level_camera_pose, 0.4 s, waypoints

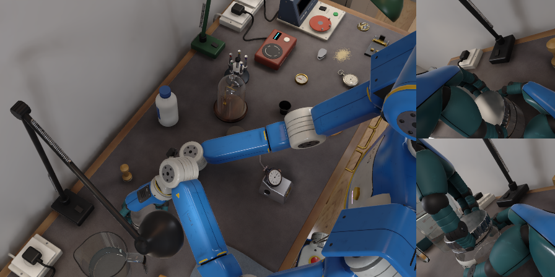R -176 1280 535, -11 31 -94, -99 1 12, 71, tips 15 7 125, 23 93 127, 6 92 125. L -179 1231 540, 0 100 0, 96 0 29, 64, tips 16 -9 125, 23 -87 126, 5 -89 124. Camera 1309, -1 85 53, 100 1 0
R456820384489531406401501512071t500500500i500500500m500500500 L455808385500600500596500529064t500500500i500500500m500500500

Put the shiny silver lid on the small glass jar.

R456820383489531406401500512057t500542492i499483501m500474496 L456808384500600501587500451049t499472496i499510500m501517498
